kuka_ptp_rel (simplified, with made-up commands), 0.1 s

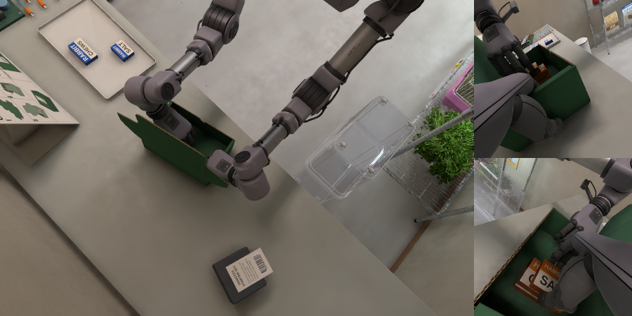R joints 44 -14 62 28 -103 -80, 585 -47 905, 0 0 -100, -12 99 0, 44, tips 15 15 124, 23 73 125, 5 74 125, -13 74 122, -33 68 110. L joints 39 -4 63 42 -102 -74, 564 108 867, -12 -11 -99, -3 99 -11, 3, tips 17 -39 123, 21 -58 125, 5 -56 124, -12 -55 121, -30 -57 109. Torso joints 477. Base. Camera 874 239 1961, -31 -9 -95, -62 77 13

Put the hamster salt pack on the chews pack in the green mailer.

R: PTP_REL {A1 -0.05, A2 0.00, A3 0.22, A4 0.01, A5 -0.16, A6 0.08}
R: GRIP(44.7)
R: SET_thumb({thumb_x 0.0, thumb_y -2.6, thumb_z 0.0})
R: SET_index({index_x 0.0, index_y 1.5, index_z 0.0})
R: SET_middle({middle_x 0.0, middle_y 1.0, middle_z 0.0})
R: SET_ring({ring_x 0.0, ring_y 1.0, ring_z -0.1})
L: GRIP(0.0)
